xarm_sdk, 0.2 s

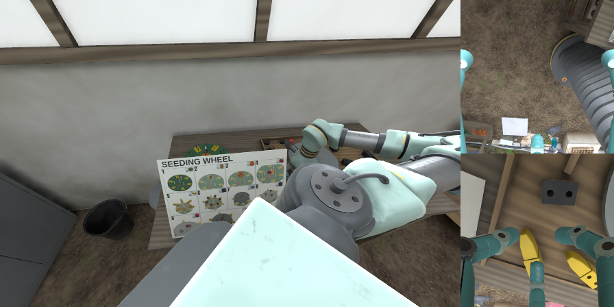R 108 -538 895, 0 1 -100, -78 -63 -1, 46, tips 0 -31 146, 26 15 147, -27 15 147. L 496 189 1209, 0 0 -100, 0 -100 0, 142, tips 0 82 147, 71 -41 147, -71 -41 147. Base. Head -50 46. Camera 75 -64 1442, 45 -53 -72, -77 -64 0
right.set_servo_cartesian([108.5, -537.9, 895.2, -179.6, 0.2, -51.1])
right.set_gripper_position(273)
right.move_thumb(0.0, -31.1, 146.3)
right.move_index(26.4, 15.4, 146.5)
right.move_middle(-26.6, 15.2, 146.8)
left.set_servo_cartesian([495.7, 189.0, 1209.1, -180.0, 0.1, 0.0])
left.set_gripper_position(850)
left.move_thumb(0.0, 82.0, 146.6)
left.move_index(71.1, -41.1, 146.5)
left.move_middle(-71.1, -41.0, 146.5)
base.move(0.0, 0.0, 0.0)
head.move(-50.0, 45.9)

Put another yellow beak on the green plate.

right.set_servo_cartesian([47.7, -510.4, 880.0, -179.6, 0.2, -38.6])
right.set_gripper_position(270)
right.move_thumb(0.0, -30.5, 147.1)
right.move_index(26.5, 15.5, 146.5)
right.move_middle(-26.7, 15.3, 146.8)
left.set_servo_cartesian([495.7, 189.4, 1208.9, -180.0, 0.1, 0.0])
base.move(0.1, 0.1, 0.0)
